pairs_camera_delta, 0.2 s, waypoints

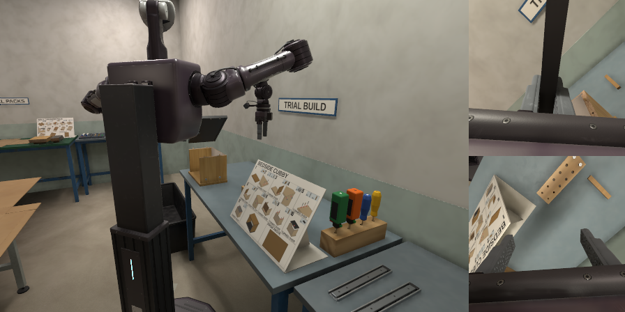R 138 -102 1182, 0 97 24, 36 -23 90, 90. L -220 -152 1426, 91 -9 40, 25 90 -36, 16. Base. Camera 556, 0 -97 -24

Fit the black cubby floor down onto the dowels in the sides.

R: position x=+0 y=+0 z=+0 rotation rx=+0.0 ry=+0.0 rz=+0.1 | L: position x=-3 y=+4 z=+25 rotation rx=+8.8 ry=-1.3 rz=+2.9 grip=-16 | base forward=+0 left=+0 turn_left=+0.0
